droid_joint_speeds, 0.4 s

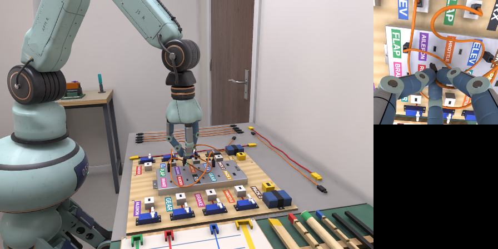R joints 30 22 108 6 42 -10, 391 -231 90, 0 0 -100, 92 -40 0, 2, tips 0 -9 147, 8 5 147, -8 4 147. Torso joints 270. Base. Camera 302 -831 367, 15 94 -31, 98 -17 -4

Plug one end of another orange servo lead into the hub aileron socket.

[-0.04, 0.02, 0.03, 0.00, -0.05, 0.04, 1.00, 0.000, 0.000, 0.000, 0.000, 0.000, 0.000, 0.000, 0.000, 0.000, 0.000, 0.000, 0.000, 0.000]
